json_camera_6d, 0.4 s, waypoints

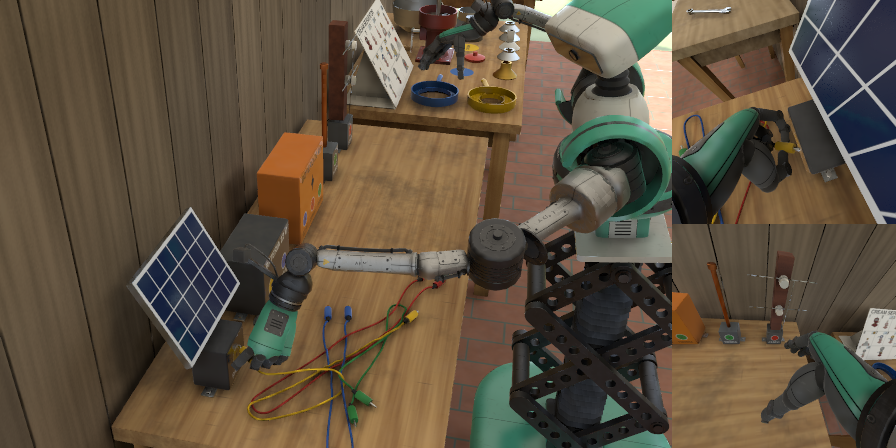R 278 -406 2006, -27 94 19, -79 -33 51, 96, tips 15 -12 123, 21 106 124, 4 106 125, -13 107 122, -28 104 102. L -159 247 1384, -36 60 71, 17 -71 68, 0, tips 14 -35 106, 26 -56 106, 6 -45 63, -10 -43 56, -22 -42 51. Base. Camera 1807, 0 -85 -53
{"right": {"position": [0.278, -0.406, 2.006], "rotation": [-0.547, 0.011, -0.837, -0.791, -0.333, 0.512], "gripper": 0.096, "thumb": [0.015, -0.012, 0.123], "index": [0.021, 0.106, 0.124], "middle": [0.004, 0.106, 0.125], "ring": [-0.013, 0.107, 0.122], "little": [-0.028, 0.104, 0.102]}, "left": {"position": [-0.159, 0.247, 1.384], "rotation": [-0.917, -0.369, -0.152, 0.172, -0.710, 0.683], "gripper": 0.000, "thumb": [0.014, -0.035, 0.106], "index": [0.026, -0.056, 0.106], "middle": [0.006, -0.045, 0.063], "ring": [-0.010, -0.043, 0.056], "little": [-0.022, -0.042, 0.051]}, "base": [0.000, 0.000, 0.000]}

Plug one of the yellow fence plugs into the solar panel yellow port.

{"right": {"position": [0.277, -0.406, 2.007], "rotation": [-0.547, 0.011, -0.837, -0.791, -0.333, 0.513], "gripper": 0.096, "thumb": [0.015, -0.012, 0.123], "index": [0.021, 0.106, 0.124], "middle": [0.004, 0.106, 0.125], "ring": [-0.013, 0.107, 0.122], "little": [-0.028, 0.104, 0.102]}, "left": {"position": [-0.163, 0.244, 1.386], "rotation": [-0.916, -0.371, -0.152, 0.175, -0.710, 0.682], "gripper": 0.000, "thumb": [0.023, -0.046, 0.100], "index": [0.021, -0.047, 0.101], "middle": [0.006, -0.045, 0.063], "ring": [-0.011, -0.043, 0.056], "little": [-0.021, -0.041, 0.052]}, "base": [0.000, 0.000, 0.000]}
